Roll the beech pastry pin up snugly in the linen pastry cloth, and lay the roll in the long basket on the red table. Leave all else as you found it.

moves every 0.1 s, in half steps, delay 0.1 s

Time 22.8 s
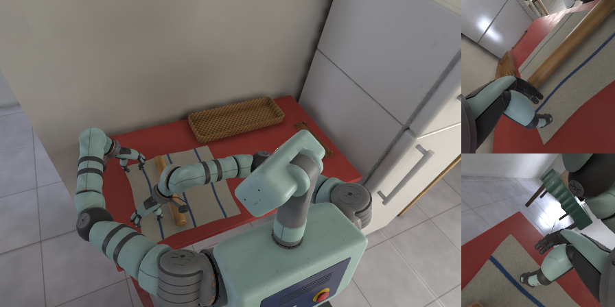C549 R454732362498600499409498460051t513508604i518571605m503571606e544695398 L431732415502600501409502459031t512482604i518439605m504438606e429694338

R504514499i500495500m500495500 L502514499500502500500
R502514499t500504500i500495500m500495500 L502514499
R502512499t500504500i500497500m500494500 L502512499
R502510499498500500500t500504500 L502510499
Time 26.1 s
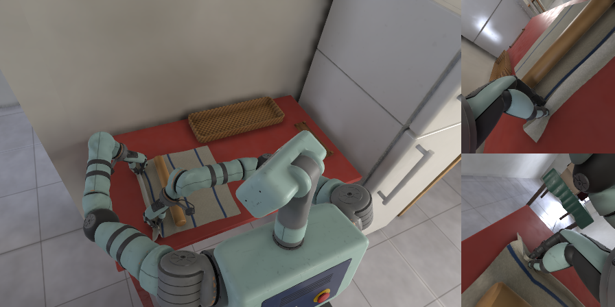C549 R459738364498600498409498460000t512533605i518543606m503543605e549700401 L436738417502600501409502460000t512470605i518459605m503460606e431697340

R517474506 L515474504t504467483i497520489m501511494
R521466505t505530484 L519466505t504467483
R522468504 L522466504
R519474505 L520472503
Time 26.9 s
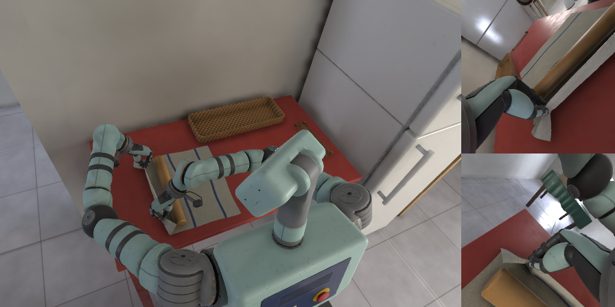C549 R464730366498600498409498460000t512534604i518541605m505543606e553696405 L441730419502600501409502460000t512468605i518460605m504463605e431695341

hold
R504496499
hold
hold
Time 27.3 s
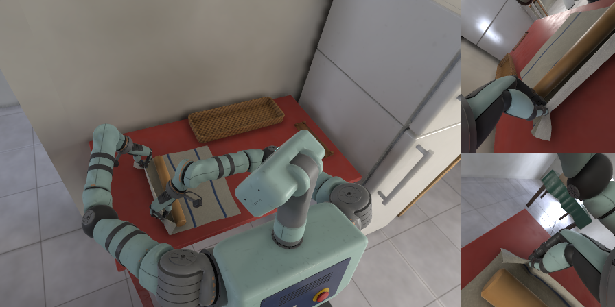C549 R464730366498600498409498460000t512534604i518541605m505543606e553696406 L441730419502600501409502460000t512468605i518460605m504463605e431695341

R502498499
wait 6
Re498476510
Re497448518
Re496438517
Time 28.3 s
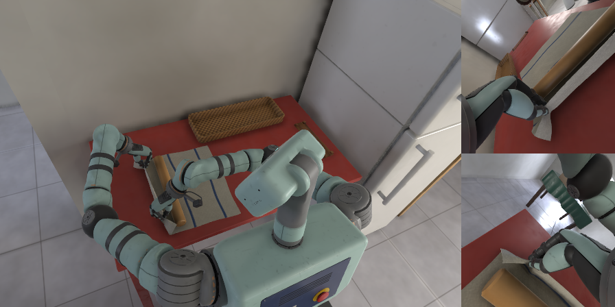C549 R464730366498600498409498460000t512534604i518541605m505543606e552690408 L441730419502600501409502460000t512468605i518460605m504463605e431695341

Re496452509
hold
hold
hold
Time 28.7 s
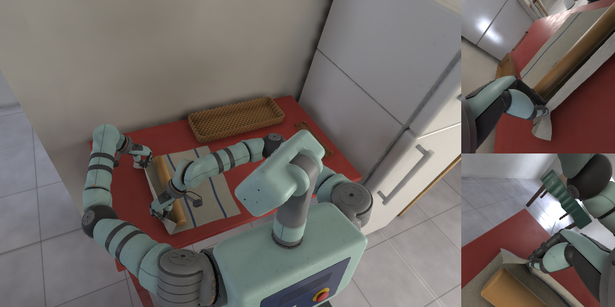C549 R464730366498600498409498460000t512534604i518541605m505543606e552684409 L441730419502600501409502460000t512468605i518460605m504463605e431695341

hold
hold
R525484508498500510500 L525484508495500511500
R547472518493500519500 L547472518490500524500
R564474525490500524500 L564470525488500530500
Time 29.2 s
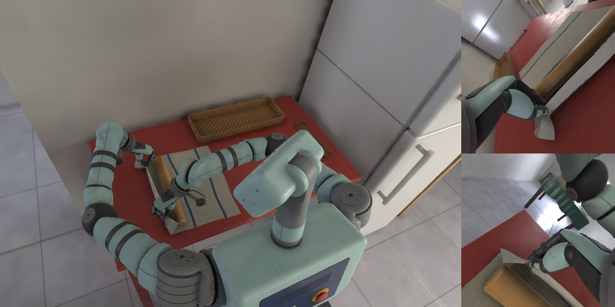C549 R468728368491600496409491460000t512534605i518540605m505543606e559685413 L445728421494600497409493460000t512468605i518460605m504463605e432692344

R569480528487500526500 L570478526488500530500
R569490528487500526500 L569488528487500528500
R565500527490500524500 L567496528489500526500
R560510524490500522500 L560506524490500524500
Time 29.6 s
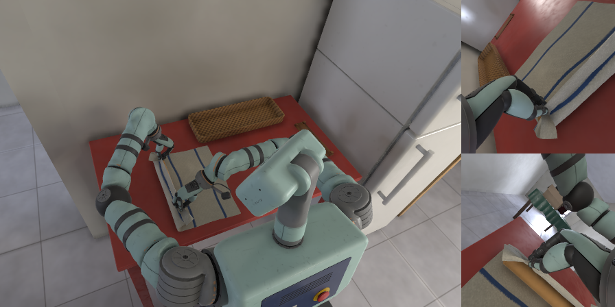C549 R483725375472595488413469462000t512534605i518540605m505543606e581694419 L459725427472595488413470461000t512468605i518459605m504462605e440686354

R553518520491498518500 L551516519491500520500
R540524514494498515500 L540522514494500515500
R527528509495500511500 L529526509497500512500
R514530503496500507500 L515528504498500508500
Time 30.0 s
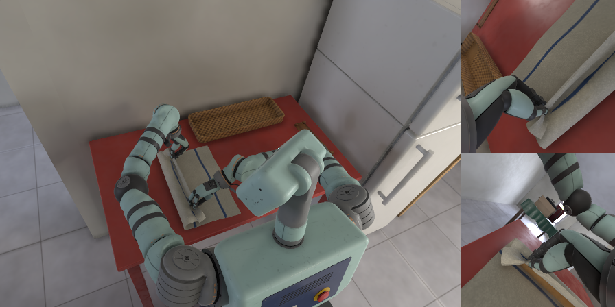C549 R491730378461590482418457463000t512533605i518540605m505543606e596702418 L468731431461590483417457464000t512467605i518460605m504462605e449686361

R504528499497500503500 L504526499499500504500
R499526498500500502500 L499526496
R497524495500500502500 L495522495500500502500
L497512495
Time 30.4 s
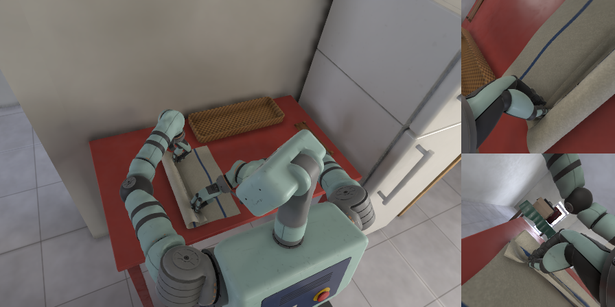C549 R491737378458589481419454464000t512533605i518540605m505543606e598707416 L468737431458589482419455464000t512467605i518460605m504462605e451689362

R499502496
L500498498
hold
R500500498
hold
Rt504528486i497483491m499489494 Lt504471485i497518490m500508494
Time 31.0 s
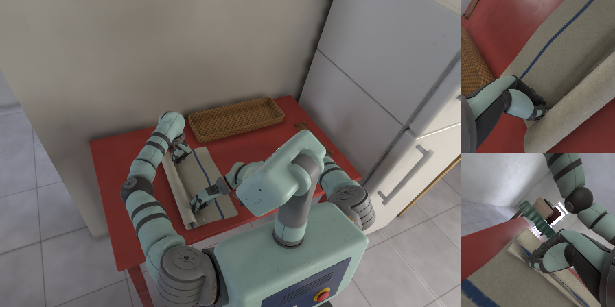C549 R491737378458589481419454464000t512533605i518540605m505543606e598707416 L468737431458589482419454464000t512467605i518460605m504462605e451689362

Rt503516493i499493496m499498497 L500496498t503483493i499507496m500500498
R502498499t501498499i500510501m499509499 L502494499t501501499i500492500m499488501
R504496499t501489500i500516501m498513500 L504494499t500511500i500485500m499484501
R504494499t501486500i499517500m499513500 L504494499t500514501i499485500m499486500
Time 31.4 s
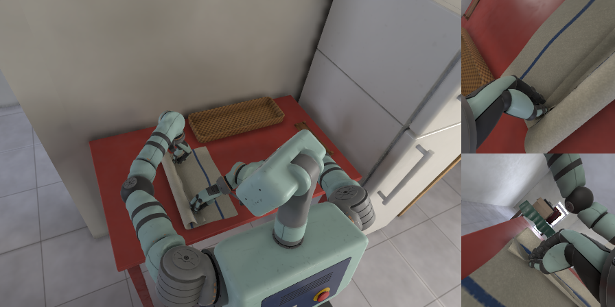C549 R492737379458589481419454464004t512532604i519547605m504549605e598707416 L468737431458589482419454464002t513468604i518453605m504453606e451689362

R504492499t501489501i499511500m499511500 L506492500m500489499
R506490500t500492501i499504500m499505500 L508490500t500505500m500494500
R510486501500500498500t500493501m500501500 L510484501500500498500m500497500
R512478503503500495500t500496500i500499500m500498500 L510476501503500495500i500499500
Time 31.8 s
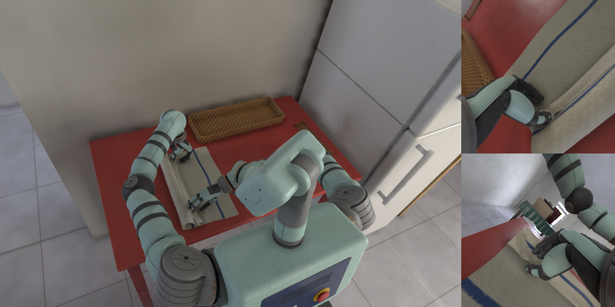C549 R493736379459589481418455464025t513521605i518558606m503559605e600705417 L470735432459589482418455464023t513479605i518442605m503443605e452688363

R512468503504500491500t500501500 L510468501504500491500i500501500m500501500
R508456500506500485500 L510458501506500485500
R504446499509500480500 L504442499510500478500
R510438502510500476500 L499440489513500472500
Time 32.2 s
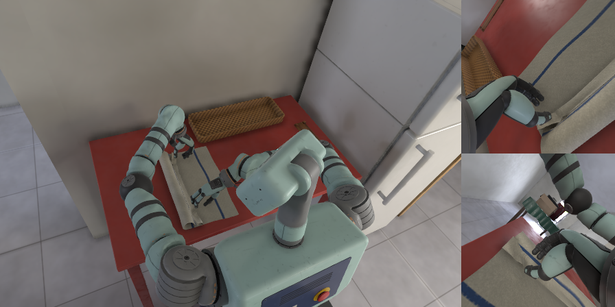C549 R495727380469594486414466462023t513522605i518557605m503557605e597695421 L472726433469594487414466462023t513479604i518443605m503444605e449686361

R527430517511500474500 L490456473514500469500
R547430533510500476500 L483478454515500465500t500499500
R563436545509500482500 L472498431516500461500
R571444551506498485500 L464512414517502457500
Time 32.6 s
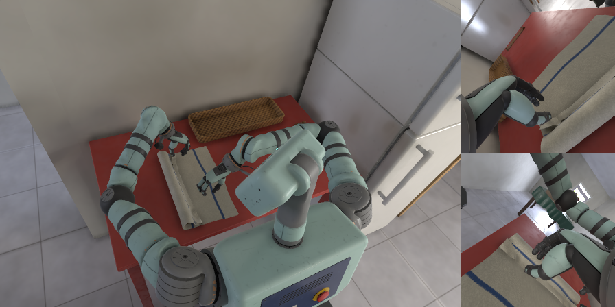C549 R505713388485599493410483460022t513522605i518557605m503557605e601675424 L469721424495600499409494459022t513478604i518443605m503444605e435692348

R577446555506498485500 L462518408518502455500
R573448554506500485500 L462520408518500453500
R568454548506500485500 L463522410518500455500
R556460541505500489500 L467520419516500461500
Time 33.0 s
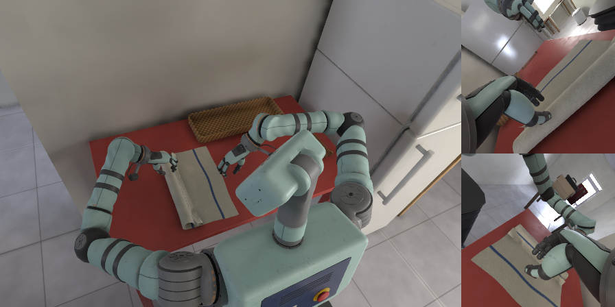C549 R521702399495600498409495460022t513522605i518557605m503557605e616664421 L462725404528595513413531462022t513478604i518443605m503444605e426707322

R542472531502500490500 L475516438512500470500
R526482519501500494500 L486510459507500479500
R512490509 L494506482
R505496503
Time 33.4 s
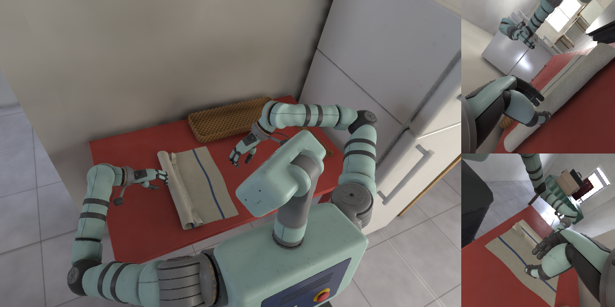C549 R527698404500600499409499460022t513522605i518557605m503557605e620661419 L458728395542588520419547464022t513478604i518443605m503444605e426713310

L502498499
hold
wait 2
R499498496 L500498498
hold
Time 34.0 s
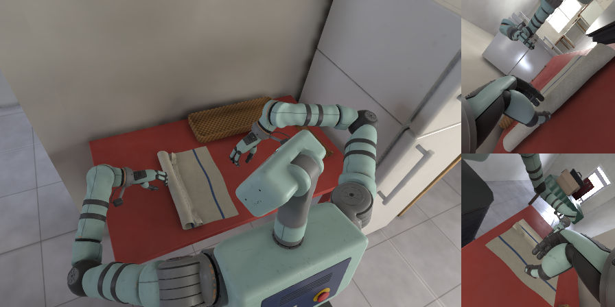C549 R527698404500600499409499460022t513522605i518557605m503557605e620661420 L458728395542588519419547464022t513478604i518443605m503444605e426713310

R500498498 L500498498
hold
hold
Le493488502
L502496499500502498500e478464496
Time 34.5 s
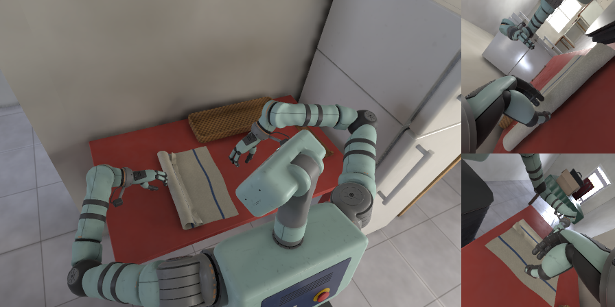C549 R527699404500600499409499460022t513522605i518557605m503557605e620661420 L458728395542588519419547464022t513478604i518443605m503444605e426712310

Le470444496
L500498498500500500500e470438496
Le473436499
L500496498e478438505
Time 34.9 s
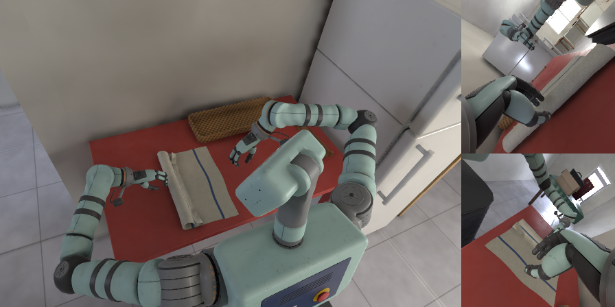C549 R527699404500600499409499460022t513522605i518557605m503557605e620661420 L458728395543588519419547465022t513478604i518443605m503444605e419699309

Le484444506
L500496498
hold
hold
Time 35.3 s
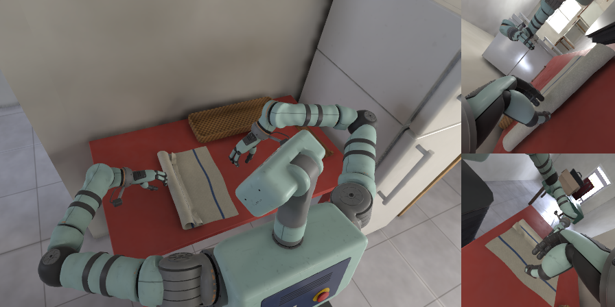C549 R527699404500600499409499460022t513522605i518557605m503557605e620661420 L458728395543588519419547465022t513478604i518443605m503444605e417692309

Lt502500500i500498500m500499500
Lt518494499i501487501m500491503
Lt537476490i502462495m500469503
Lt541460477i504445482m500445493
Lt525449465i504452476m500444484
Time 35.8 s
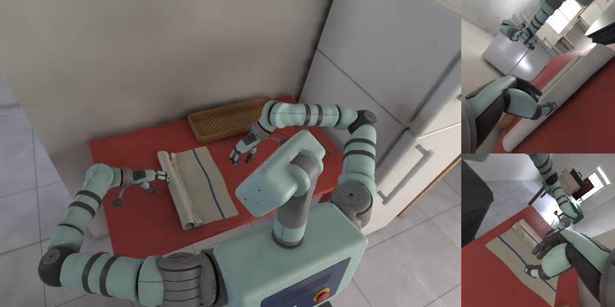C549 R527699404500600499409499460022t513522605i518557605m503557605e620661420 L458728395543588519419547465035t547459597i520409602m503414609e417692309

Lt501454464i502475483m501462482
Lt489470477i501491492m501483488
Lt492487489i501495495m500493493
Lt495495497m500493493
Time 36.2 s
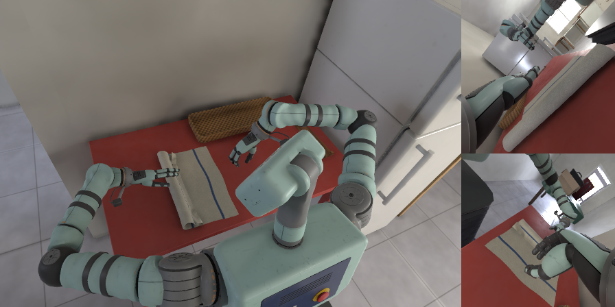C549 R527699404500600499409499460022t513522605i518557605m503557605e620661420 L458728395543588519419547465023t551415563i522382584m504376591e417692309

Rt500495500i500504500m500504500 L502506499t496498500m500495495
Rt500490500i500510500m500510500 L500530498500498500500i500499499e510530502
Rt500485500i500515500m500515500 L499552498e518554503
Rt500482500i500517500m500517500 L499562498e524566502
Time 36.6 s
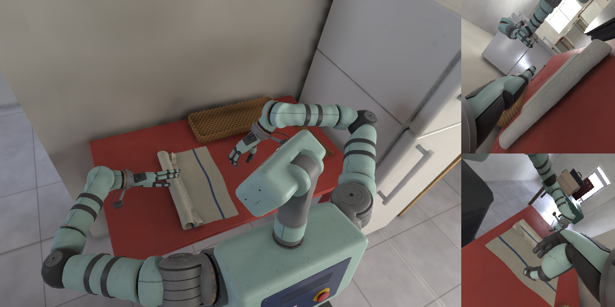C549 R527699404500600499409499460039t513514605i518566606m503566605e620661420 L458735395543588519419547464025t547413563i523380581m504371586e419698309

Rt500481500i500518500m500518500 L499558498e526562503
Rt500485499i500512500m500515500 L500546498e522550504
Rt500491499i500509499 L510528501t500500499e519536505
R502498499 L528510511
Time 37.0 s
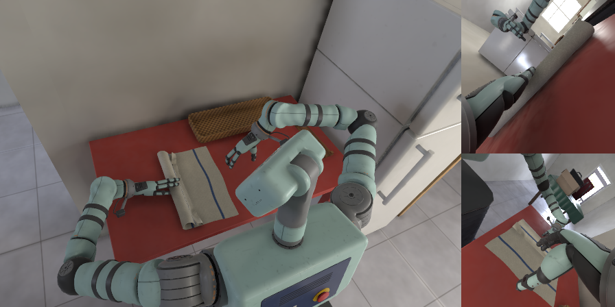C549 R527699404500600499409499460077t513495604i518583606m503585605e620661420 L458745395544588519420548464026t547413563i523378579m504370585e423709309

Ri500502500 L543502517
L552500522i500503503
L552498522
L552498522t498500502
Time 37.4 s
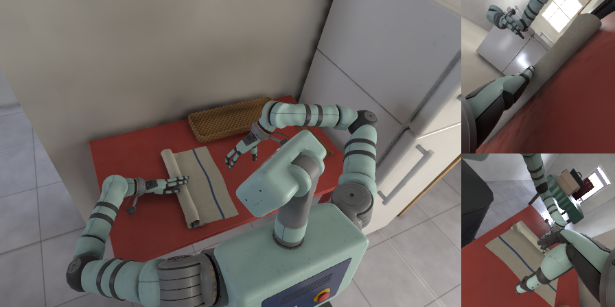C549 R527699404500600499409499460080t513493604i518586605m503586605e620661420 L468745400544588519420548464024t547412559i523380582m504371586e426711314

L554496522t498500503
L554496522i500499499
L556498523t499501503
L559498526501498504500t501503505
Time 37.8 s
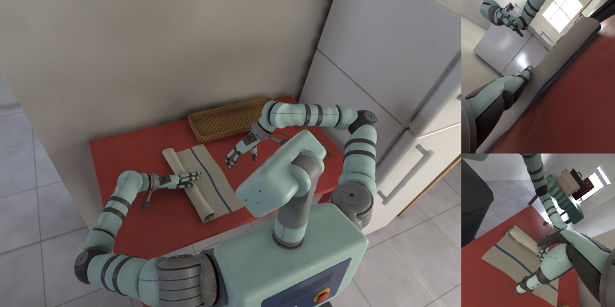C549 R527699404500600499409499460080t513493604i518585605m503586605e620661420 L479744405544588519420548464022t545410559i523380581m504371586e429713319

L567500528t501503505
L573502529
L577502530t501503504e527506548
L579504531
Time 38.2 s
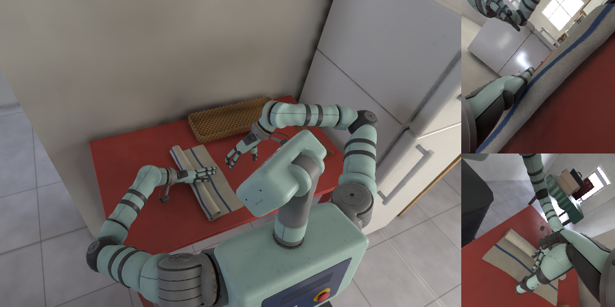C549 R527699404500600499409499460080t513493604i518585605m503586605e620661420 L494743412543588519420547463025t544412564i523380581m504371586e434714329

L575510530t502502501
L559510521t504502501
L540508512t504501499
L522500504t504501499
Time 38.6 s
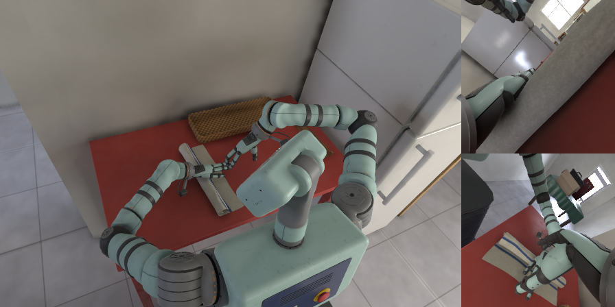C549 R527699404500600499409499460080t513493604i518585605m503586605e620661420 L507744417542589518419545463026t546414565i523380581m504371586e439714337

L507486498t503500498
L501466496
L491456494t500499498
L475464485t498499499
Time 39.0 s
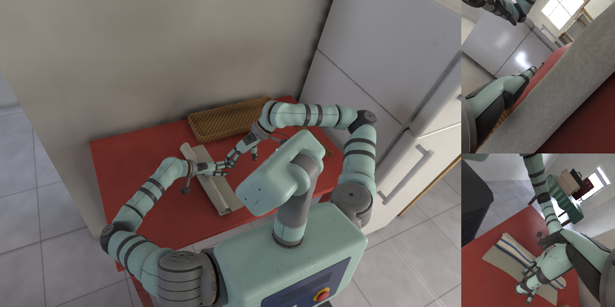C549 R527699404500600499409499460080t513493604i518585605m503586605e620661420 L507738417542589519419546463026t549414563i523380581m504371586e437712337

L456480476t498499499
L436494469
L423502464
L425504464
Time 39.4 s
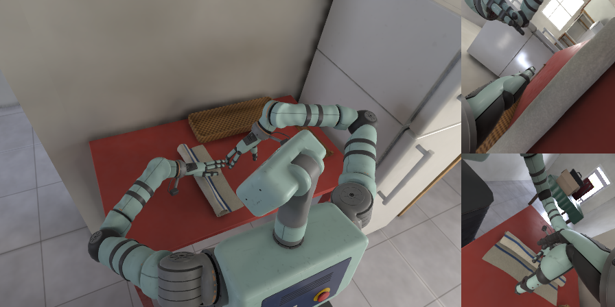C549 R527699404500600499409499460080t513493604i518585605m503586605e620661420 L494736411542588520419547464025t547413562i523380581m504371586e431711328

L438504470e478492465
L456502478
L472500487
L487498493
